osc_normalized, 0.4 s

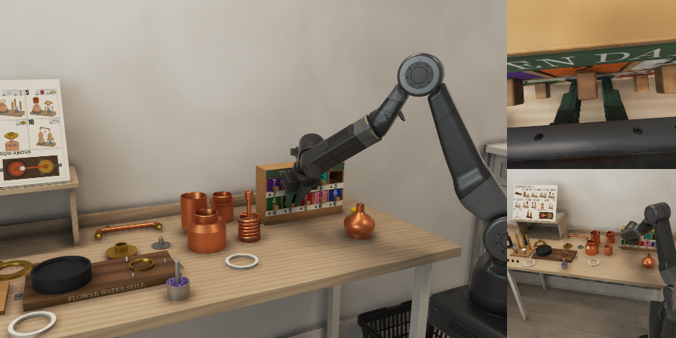R 603 287 69, 50 -1 -87, -2 -100 0, 24. Base. Camera -594 974 506, 88 -41 -23, -42 -91 0

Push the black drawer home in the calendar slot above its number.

[-0.209, 0.006, 0.361, 0.000, -0.012, 0.008, 0.22, 0.000, 0.000, 0.000]
